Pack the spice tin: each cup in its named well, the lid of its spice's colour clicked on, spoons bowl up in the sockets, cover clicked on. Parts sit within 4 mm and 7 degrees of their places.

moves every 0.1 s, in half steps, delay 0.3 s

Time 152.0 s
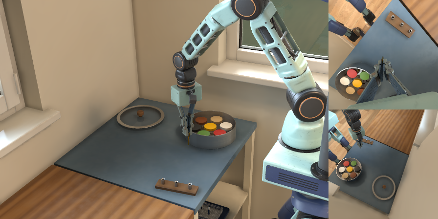C528 R514712604499600500416499445003e558581559

R556502578502464500500
R556502580502462498500
R556502580500462498500e507510546
R556502576500464500500e509510544
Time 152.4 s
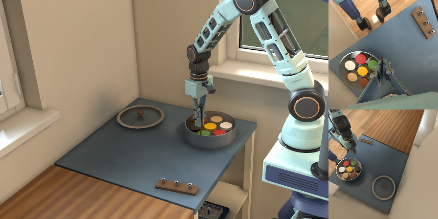C528 R526712621499600500434499425003e562581570

R558504576500464500500
R558504578502464500500
R556508578502464500500
R552512571502466500500
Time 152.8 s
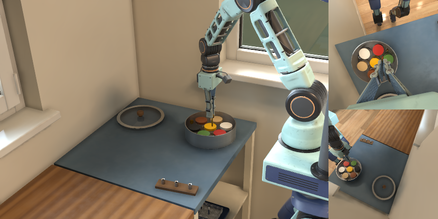C528 R540713640500600499460499408003e564584581

R543524555500470500500
R531532541500476500500
R515530520502486500500
R504522506502494500500
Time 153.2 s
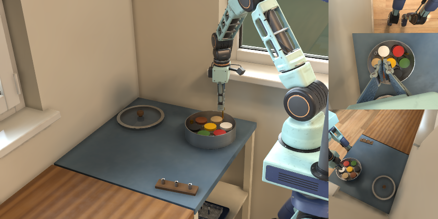C528 R550715654500600500482500402003e567588592

R500512500
hold
hold
hold
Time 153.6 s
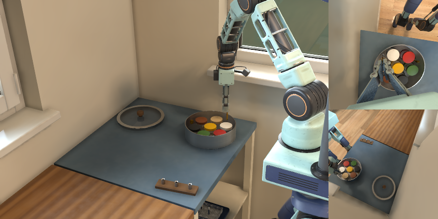C528 R553721658500600500491500400003e567590597

hold
R498520500502500502500
R498536500504500502500
R500536500
R500522500
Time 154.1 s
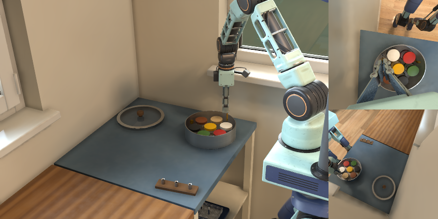C528 R553721658500600500491500400003e567591597

R500516500
R500516500
R500512500
R498508500
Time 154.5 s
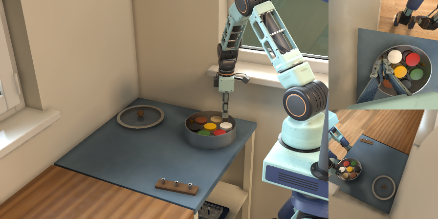C528 R553728658499600502491502400003e566593600

hold
hold
hold
R502500500500500500510
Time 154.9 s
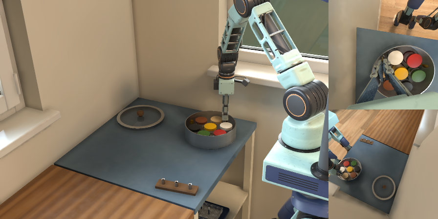C528 R553731658499600502491502400003e566594601

R502500500500500500506
R500500500
hold
R500498500
